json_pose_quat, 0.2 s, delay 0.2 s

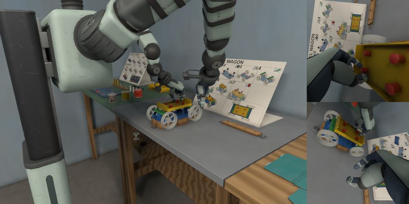R 422 -200 142, 0 1 -100, 55 84 0, 13, tips 12 21 105, 13 57 105, 5 37 62, -9 34 55. L 488 18 97, 23 28 -93, -87 50 -7, 9, tips 13 -24 104, 13 -55 106, 5 -36 60, -9 -34 54. Base. Camera -120 -728 374, 51 81 -28, 84 -54 -4
{"right": {"position": [0.422, -0.200, 0.142], "rotation": [0.003, -0.287, -0.958, -0.002], "gripper": 0.013, "thumb": [0.012, 0.021, 0.105], "index": [0.013, 0.057, 0.105], "middle": [0.005, 0.037, 0.062], "ring": [-0.009, 0.034, 0.055]}, "left": {"position": [0.488, 0.018, 0.097], "rotation": [0.174, -0.498, 0.847, 0.061], "gripper": 0.009, "thumb": [0.013, -0.024, 0.104], "index": [0.013, -0.055, 0.106], "middle": [0.005, -0.036, 0.060], "ring": [-0.009, -0.034, 0.054]}, "base": [0.000, 0.000, 0.000]}

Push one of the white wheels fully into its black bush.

{"right": {"ring": [-0.008, 0.034, 0.055]}, "left": {"position": [0.487, 0.018, 0.110], "gripper": 0.010, "thumb": [0.013, -0.023, 0.104], "index": [0.012, -0.056, 0.105], "middle": [0.005, -0.036, 0.061], "ring": [-0.009, -0.034, 0.055]}}
